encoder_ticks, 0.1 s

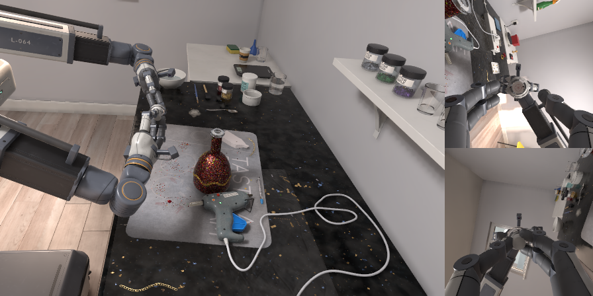R joints 6 66 110 105 -91 52, 580 11 259, 20 95 25, 27 19 -94, 6, tips 0 -15 145, 12 9 147, -12 8 147. L joints 17 78 77 81 -91 62, 576 77 274, 24 -96 -15, -23 -21 95, 54, tips 0 36 145, 12 -35 147, -12 -35 147. Torso joints 655. Camera 617 -738 690, 16 81 -56, 99 -11 11
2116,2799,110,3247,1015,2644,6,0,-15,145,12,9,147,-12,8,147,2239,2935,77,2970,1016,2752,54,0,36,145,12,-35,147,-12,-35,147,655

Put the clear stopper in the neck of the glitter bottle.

2116,2799,110,3247,1015,2644,0,0,-2,140,12,-3,142,-12,2,145,2211,2941,77,2954,1038,2768,49,0,32,145,12,-32,146,-12,-32,146,655
